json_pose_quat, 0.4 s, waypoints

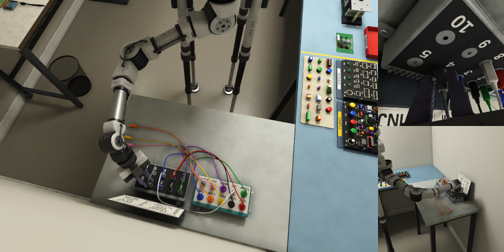R 826 -252 61, 42 43 -80, -71 70 0, 19. Base. Camera 967 -36 952, -39 -7 -92, -6 100 -5
{"arm": {"position": [0.826, -0.252, 0.061], "rotation": [0.290, -0.367, 0.875, 0.124], "gripper": 0.019}, "base": [0.000, 0.000, 0.000]}

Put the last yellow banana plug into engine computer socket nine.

{"arm": {"position": [0.801, -0.272, 0.086], "rotation": [0.244, -0.395, 0.881, 0.094]}}
